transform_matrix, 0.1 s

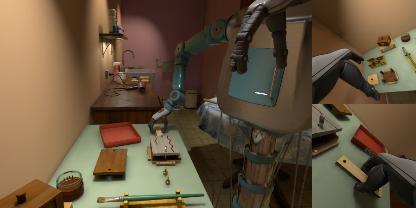R 250 -455 814, 0 0 -100, 92 -39 0, 42, tips 15 19 124, 23 77 125, 6 75 125. L 444 247 1254, 0 0 -100, -100 0 0, 96, tips 15 12 123, 21 -106 124, 4 -106 125. Base. Camera 766 469 1279, -46 -85 -28, -88 47 1
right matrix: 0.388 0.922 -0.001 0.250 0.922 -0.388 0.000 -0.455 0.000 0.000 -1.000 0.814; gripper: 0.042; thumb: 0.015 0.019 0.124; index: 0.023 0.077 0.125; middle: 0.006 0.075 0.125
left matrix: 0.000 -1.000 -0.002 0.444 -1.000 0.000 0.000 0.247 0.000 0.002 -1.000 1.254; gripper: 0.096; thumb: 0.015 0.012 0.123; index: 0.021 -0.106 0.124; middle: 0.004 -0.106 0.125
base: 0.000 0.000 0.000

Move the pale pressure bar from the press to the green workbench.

right matrix: 0.388 0.922 -0.001 0.250 0.922 -0.388 0.000 -0.455 0.000 -0.001 -1.000 0.815; gripper: 0.016; thumb: 0.017 0.038 0.120; index: 0.023 0.068 0.124; middle: 0.006 0.067 0.123
left matrix: 0.000 -1.000 -0.003 0.444 -1.000 0.000 0.000 0.247 0.000 0.003 -1.000 1.253
